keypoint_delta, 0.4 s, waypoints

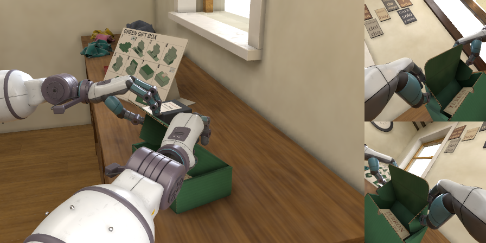R 25 387 781, 28 67 69, 28 -74 61, 27, tips 21 35 153, 29 82 155, 6 82 155. L -93 379 968, 74 67 -7, -67 74 5, 22, tips 21 -38 152, 30 -81 154, 6 -80 154. Base. Camera 535, 0 38 93, 100 1 0

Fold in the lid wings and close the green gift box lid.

R499499501501498502498504497t501502500i501498500m500501500 L492443495470524510501507520t500510501i500490501m500490500 B500500500
